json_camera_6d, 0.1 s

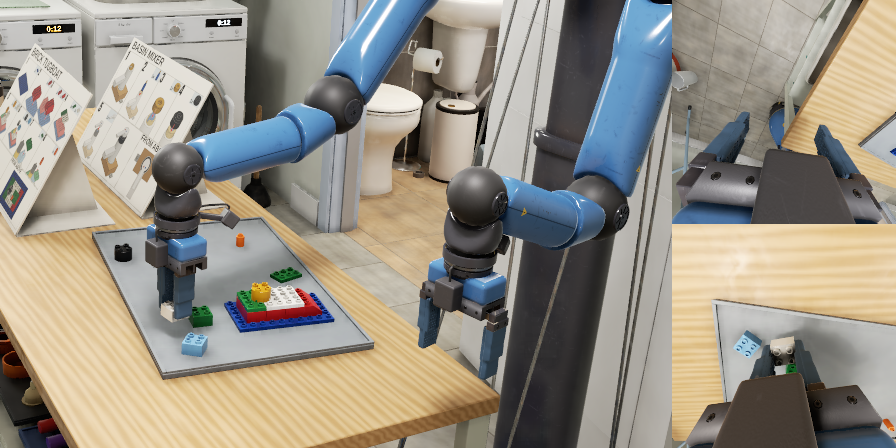R -248 124 1633, -7 92 37, -66 -32 67, 31. L 162 171 1412, -7 92 38, -70 -31 65, 94. Base. Camera 808, 7 -92 -38
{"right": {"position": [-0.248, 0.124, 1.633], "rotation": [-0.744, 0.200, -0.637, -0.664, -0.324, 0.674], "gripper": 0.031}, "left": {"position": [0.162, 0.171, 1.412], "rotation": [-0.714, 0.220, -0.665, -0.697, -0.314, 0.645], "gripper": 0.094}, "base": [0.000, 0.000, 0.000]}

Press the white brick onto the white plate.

{"right": {"position": [-0.227, 0.100, 1.634], "rotation": [-0.771, 0.195, -0.606, -0.633, -0.335, 0.698], "gripper": 0.020}, "left": {"position": [0.162, 0.171, 1.412], "rotation": [-0.714, 0.219, -0.665, -0.697, -0.314, 0.645], "gripper": 0.094}, "base": [0.000, 0.000, 0.000]}
